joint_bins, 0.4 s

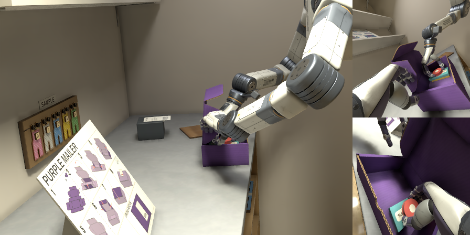R joints 17 35 -55 112 19 -57 25, 427 -70 842, 1 1 -100, 81 58 1, 47, tips 15 12 124, 21 72 125, 4 77 125, -12 71 122, -28 90 109. L joints 26 60 -70 105 5 18 40, 430 115 915, 30 -57 -76, -35 67 -65, 38, tips 15 -20 125, 21 -72 125, 4 -73 125, -12 -74 121, -27 -76 109. Torso joints 815. Base. Camera 248 1558 1335, 21 -95 -23, -98 -19 -8

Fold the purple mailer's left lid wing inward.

128 128 128 128 128 128 128 86 128 128 128 128 128 128 128 128 128 128 128 128 128 128 128 41 76 219 150 137 68 74 104 128 128 128 128 127 129 128 128 128 128 128 128 128 128 128 128 128 128 128
